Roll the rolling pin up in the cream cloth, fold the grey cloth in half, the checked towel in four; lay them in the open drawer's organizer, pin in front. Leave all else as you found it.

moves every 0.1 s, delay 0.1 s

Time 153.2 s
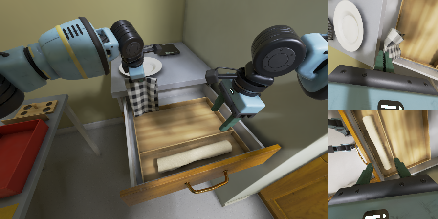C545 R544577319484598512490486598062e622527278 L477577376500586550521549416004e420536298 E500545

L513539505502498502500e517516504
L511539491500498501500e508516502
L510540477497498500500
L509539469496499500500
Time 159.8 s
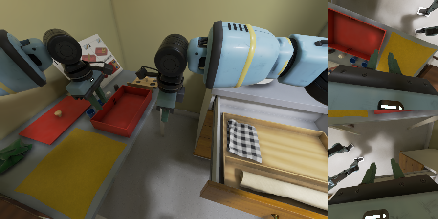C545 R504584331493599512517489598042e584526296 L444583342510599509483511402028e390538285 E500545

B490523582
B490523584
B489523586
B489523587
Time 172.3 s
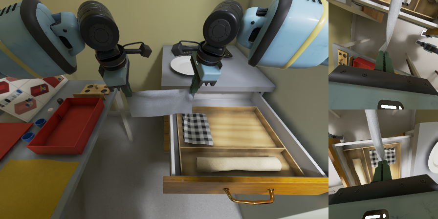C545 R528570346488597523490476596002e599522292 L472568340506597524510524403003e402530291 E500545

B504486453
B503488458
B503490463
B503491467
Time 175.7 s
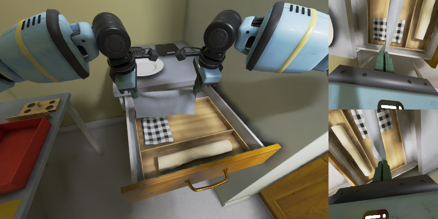C545 R534576354493596527488472595002e599526293 L478574347507596529512528405003e408533294 E500545

R528527537507499495500e499512503 L529527529506498497500
R527527537507499495500 L529527530506498497500
R526526537507500494500 L529527530506498497500
R527527537506500494500 L529528530506498498500
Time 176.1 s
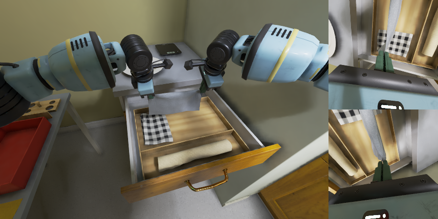C545 R545587370499594535484465592002e599532294 L490586359509593536516534407003e420540299 E500545

R527526537506499494500 L529527530507498498500
R527527537507499494500 L529527530507498497500e537514504
R526527535507500495500 L528527528506498497500
R525528531506500495500 L527527525506499497500
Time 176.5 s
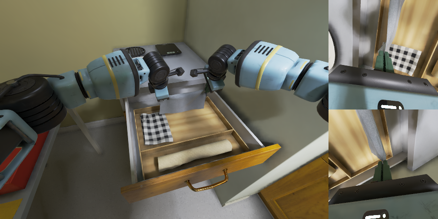C545 R559601387508589544480458588002e592542297 L504599374511589545520542412003e440548301 E500545

R522530520505500496500e492516502 L524531514505499498500
R518534505504499497500e503514499 L519534501503499499500
R514535488501500498500 L514535486500499499500
R511536475498500499500 L511536474498500498500
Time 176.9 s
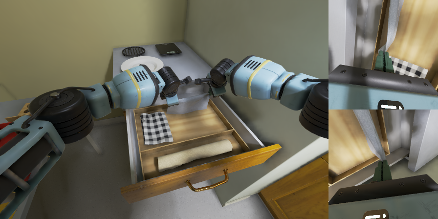C545 R567612393512586549477454586002e591547298 L512611378513586549523546414003e449555300 E500545

R510535467496500498500 L510535466496500498500
R510532465495500498500 L509532465495500498500
R509528468495500499500 L508528467495500499500e495512498
R508525473496500499500 L507524471496500499500e497509498
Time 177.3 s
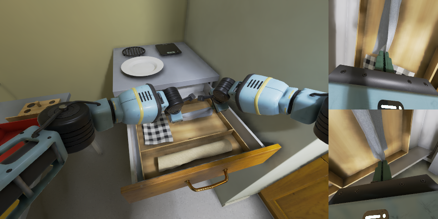C545 R571627381515588545476459588002e600552294 L517626366515588545524541412003e447563299 E500545

R506521478 L506519478
R505517483 L504517483499500500500
R503512488 L502512488
R502507492 L502507492
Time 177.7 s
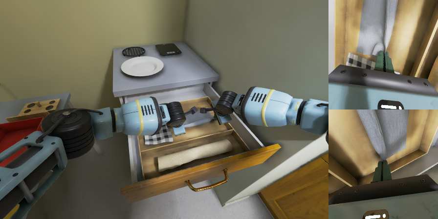C545 R574637371515589542475462589002e606555291 L520635356515589542524538411003e446567298 E500545

R501503497 L501503497
R500502499 L500502499
hold
hold
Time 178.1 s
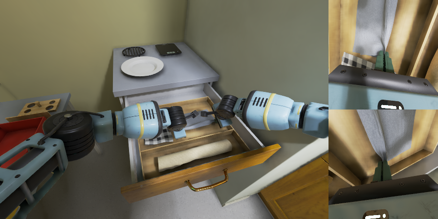C545 R575638369515589542475462589002e607555290 L520637354515589542524538411003e446568297 E500545

R500500500500500500528 L500500500500500500527
R501499499 L501499499
R501498498e501495500 L501498498
R501496497 L501496497
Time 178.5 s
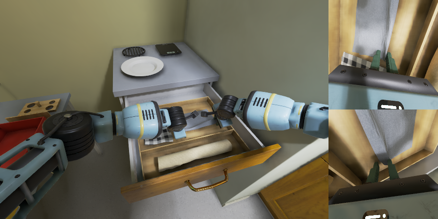C545 R575638368515589542475462589030e607555290 L520637353515589542524538411024e446568297 E500545

R502493495 L500493495
R504488493 L500488492
R506476490 L498477488
R507467486499500500500 L496467483499500500500
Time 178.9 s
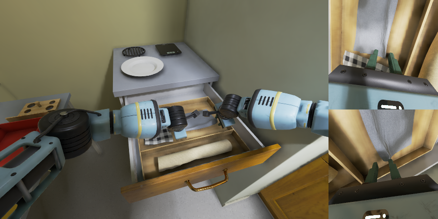C545 R576634366515589542475462589030e610552289 L520633351515589542524538411030e444567298 E500545

R506463481498500501500 L491463478498500500500e479478506
R502463477497500501500e519478486 L486463474497500500500
R498465473496499501500e516478487 L481465471497499500500
R495466472496499501500 L478466470496499500500
